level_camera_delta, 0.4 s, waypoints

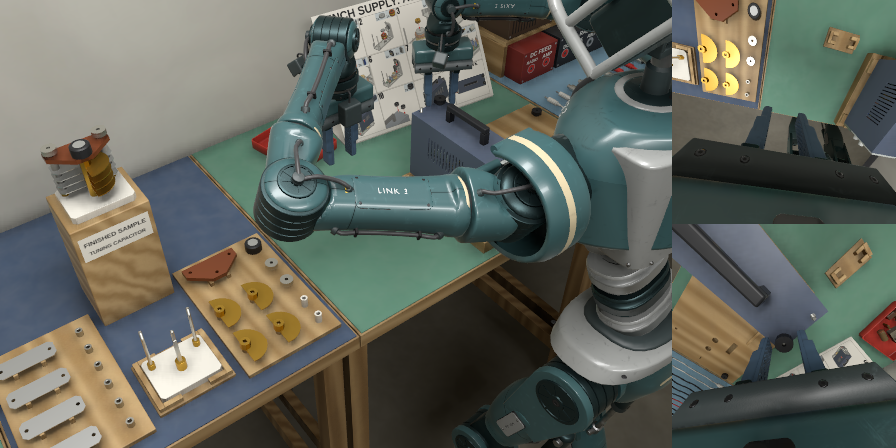R 175 809 1269, 1 100 0, -100 1 -6, 36. L -25 730 991, 0 100 0, 82 0 57, 34. Base. Camera 1001, -3 67 74, 100 4 0

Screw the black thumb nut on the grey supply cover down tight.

R500500501500500500464
